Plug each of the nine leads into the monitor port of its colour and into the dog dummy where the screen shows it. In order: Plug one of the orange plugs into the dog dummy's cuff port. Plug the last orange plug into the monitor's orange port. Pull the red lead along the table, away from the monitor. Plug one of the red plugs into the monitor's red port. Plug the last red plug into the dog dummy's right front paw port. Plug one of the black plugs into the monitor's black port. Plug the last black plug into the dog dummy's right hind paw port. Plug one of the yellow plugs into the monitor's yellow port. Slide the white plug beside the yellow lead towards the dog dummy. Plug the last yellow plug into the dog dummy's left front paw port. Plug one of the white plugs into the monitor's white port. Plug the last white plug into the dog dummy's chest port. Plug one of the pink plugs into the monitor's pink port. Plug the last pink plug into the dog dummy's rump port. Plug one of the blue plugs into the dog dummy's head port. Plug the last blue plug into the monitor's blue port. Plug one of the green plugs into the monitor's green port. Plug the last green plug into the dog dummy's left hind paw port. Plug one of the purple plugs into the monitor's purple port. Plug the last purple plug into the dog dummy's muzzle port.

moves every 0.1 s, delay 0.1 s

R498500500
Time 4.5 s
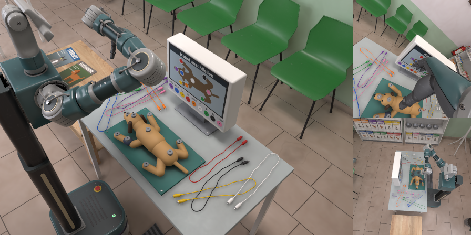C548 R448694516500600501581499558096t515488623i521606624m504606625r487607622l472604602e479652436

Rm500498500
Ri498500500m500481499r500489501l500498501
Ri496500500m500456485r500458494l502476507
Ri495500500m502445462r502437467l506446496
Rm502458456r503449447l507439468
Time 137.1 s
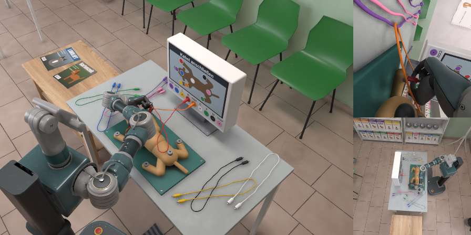C548 R471790518576546454555494584000t514536605i518558608m506545562r489543556l478542551e468745456

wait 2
R499504498t507522486i505477484
R499500500t507520488i505479486
R500498500t506519489i504480487
R500498500t505518489i504482488
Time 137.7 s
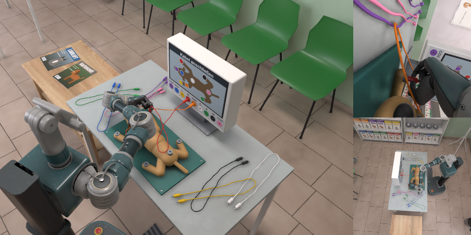C548 R471790518576546453555495584000t514536606i518557608m506545562r489543556l478542551e468745456

Rt504513493i502488492m500500503r500499502l500499501
R499500499t503501498i500500497m500499506r500499504l501499502
Rt502493501i497508499m500499511r501496507l501498507
Rt501492501i493509499r500498508l501499505
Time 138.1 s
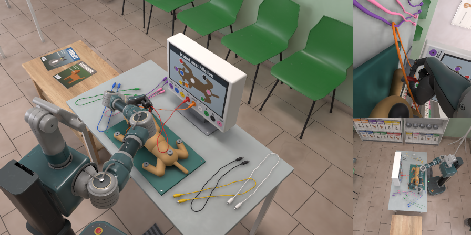C548 R471789518576545453554495584002t517535605i522559608m506544567r490542559l478541553e468745456

Rt501491501i496509500l500499503
Rt500496500i498504500l500500502
Rt500499500i500500501
Rt500501500r500500501
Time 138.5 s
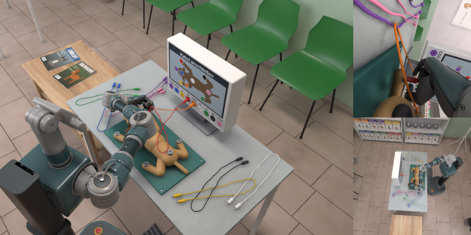C548 R471790518576545453554496584015t518526606i517568607m506544574r490540565l478540557e468745456

R500500499i500499500l501500501
Rt500501500
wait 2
R491489501
R483477503501502501500e484482507
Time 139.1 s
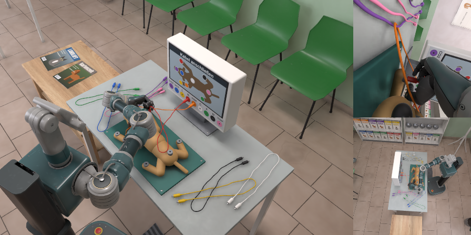C548 R471790518576545453554496584013t518527607i517567608m506544574r490540566l479540559e468745456

R480465500504507504500
R483459493506513508500
R488455486508516510500e486436498
R493455481509516510500e492437493
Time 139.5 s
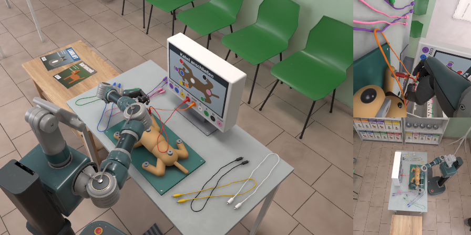C548 R464778517569552449562495578013t518527607i517567608m506544574r490540566l479540559e463732458

R501459475509516509500e504445486
R509464470509517509500e514453482
R518470467509517508500e525460477
R526476465510517508500e534468474
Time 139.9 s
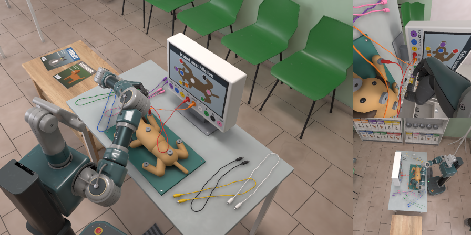C548 R463760506546568443581495559013t518527606i517567608m506544574r490540566l479540559e466703450

R531482464510517507500e536471470
R534486465511516506500e530468466
R535489465511516505500e528470464
R535491466511517505500e532479463
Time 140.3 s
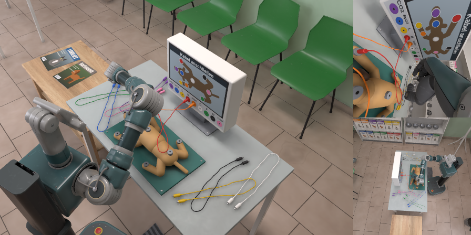C548 R474754494528579445591496541013t518527606i517567608m506544574r490540566l479540559e477693440

R536494467511517504500e534487463
R537496467512516503500e528486461
R536496467512516502500e525487459
R535496467512516501500e527493459
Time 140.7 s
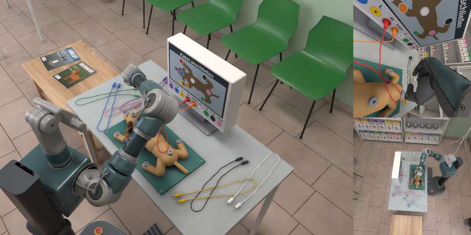C548 R489752481511589455598497518013t518527606i517567608m506544574r490540566l479540559e490685424

R536499468512516501500e528499460
R537500469512516500500e529504459
R537501470512516499500e529510459
R537502470512516498500
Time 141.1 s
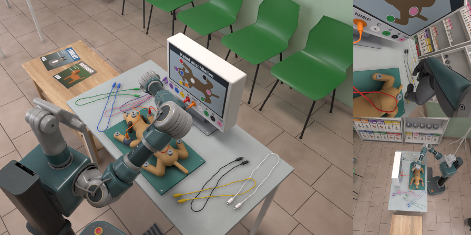C548 R504751468500596471600498494013t518527606i517567608m506544574r490540566l479540559e501683406

R537503471512516497500
R537504472512516497500
R538507473512516496500
R538510475511516495500
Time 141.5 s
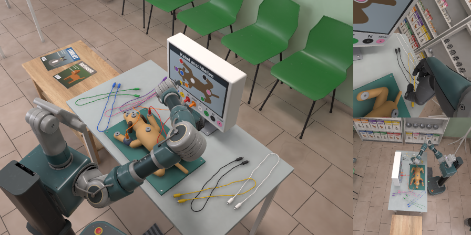C548 R520753457498599488596499471013t518527606i517567608m506544574r490540566l479540559e511689390

R538513478511516494500
R538515481511516494500e515526475
R538519485511516493500e516532480
R537523488510516493500e515532487
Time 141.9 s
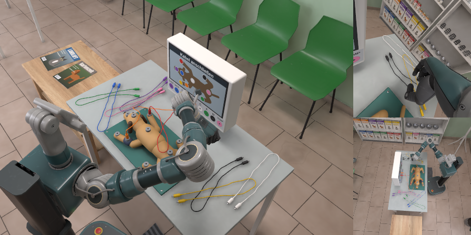C548 R537758448504600505586499449013t518527606i517567608m506544574r490540566l479540559e517697377

R534527495510516492500e512528496
R531530501509516491500e510527503
R528534506509516490500e509528511
R526535508509516490500e506521517
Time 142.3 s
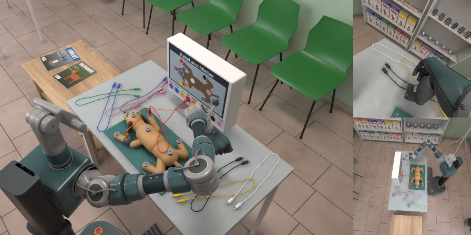C548 R553769446517597516572499431013t518527606i517567608m506544574r490540566l479540559e522709375

R525536510508515490500e505521521
R523536510507515489500e504523524
R520534509506514490500e503524524
R517530508506512491500e501519524
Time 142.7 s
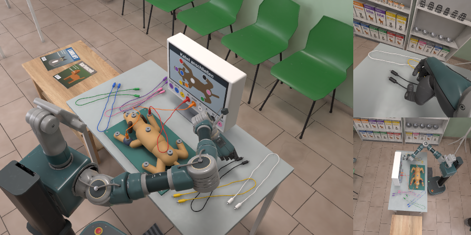C548 R566786451537591521552499415013t518527606i517567608m506544574r490540566l479540559e525721386

R512524505504509493500
R507518503503506495500
R502510501
hold
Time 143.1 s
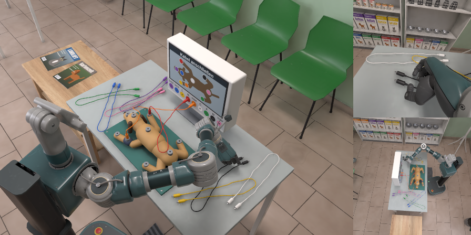C548 R571795453546586521542500409013t518527606i517567608m506544574r490540566l479540559e525724391

R499499499500500500500
hold
R499499501
R503502504
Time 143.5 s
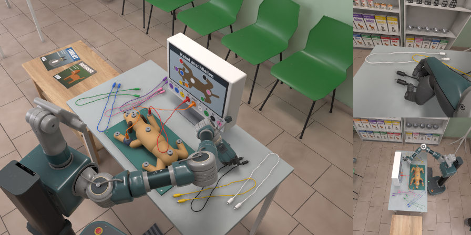C548 R571796453547586521541500409013t518527606i517567608m506544574r490540566l479540559e525725392

R508506507
R512510509e499514512
R513512510e499518513
R509512506
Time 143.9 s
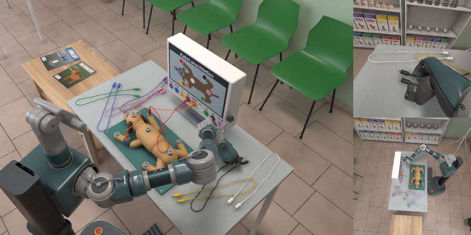C548 R576799456547586521541500409013t518527606i517567608m506544574r490540566l479540559e524729396

R502510502
R498508499
R498505500
R497502505
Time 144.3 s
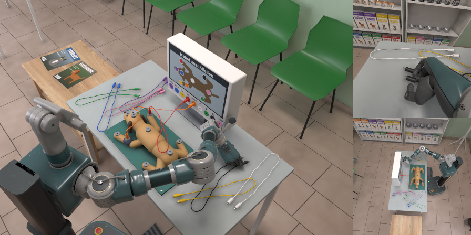C548 R577803457547586521541500409013t518527606i517567608m506544574r490540566l479540559e524731397

R495500509
R496501506
R498503501
R500505498
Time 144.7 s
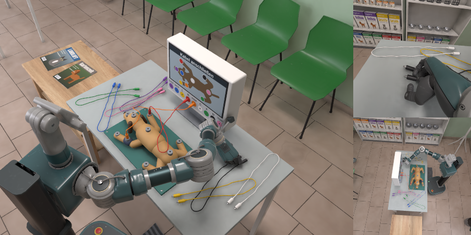C548 R576804460547586521541500409013t518527606i517567607m506544574r490540566l479540559e523732400

R499505498
R499505499i500500501
Rl500499501
hold
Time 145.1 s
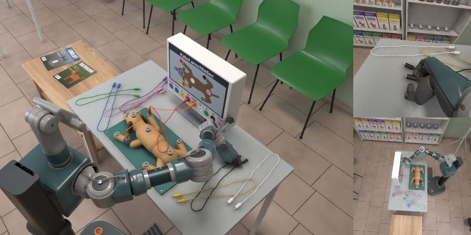C548 R576805460547586521541500409013t518527606i517567608m506544574r490540566l479540559e523733400

Rm500500501
Rt499502500i500497500
Rt499505500i500495500
hold
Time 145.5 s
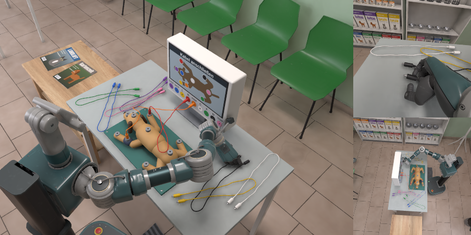C548 R576805460547586521541500409012t518527606i518566608m506543574r490540566l479539560e523733400

Ri501495500
Ri500501500
Rt500501501
Rt499502501
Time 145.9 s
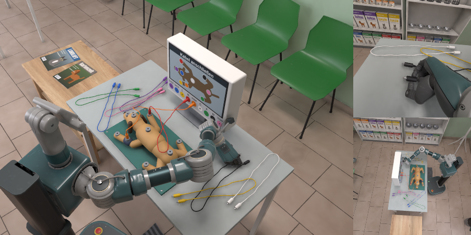C548 R576805460547586521541500409006t518532606i518562608m506543574r490540566l479539560e523733400

Rt500503501
Rt499503500
Rt499503500
hold
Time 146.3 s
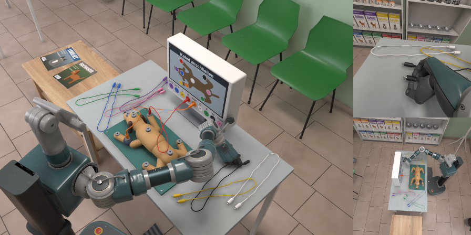C548 R576805460546586521541500409004t518535606i518564607m506544574r490540566l479539560e523733400

Rt499500500
Rt500502498i501495498m500500499r500500499l500501499
Rt500507496i501490496m500500497r500500497l501500497
Rt501512493i502487493
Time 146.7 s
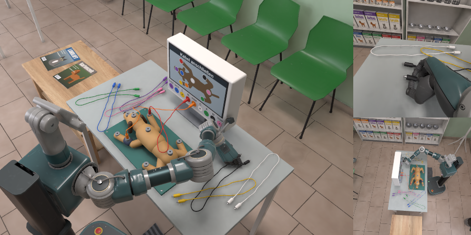C548 R576805460546586521541500409002t518536605i518562607m506544574r490540566l478539559e523733400

Rt501512494i502488494m500500497r500500497l501501497
Ri502489495m500500497r500500497l501501497
Rm500500497
Rm500500497r500500497l500500498
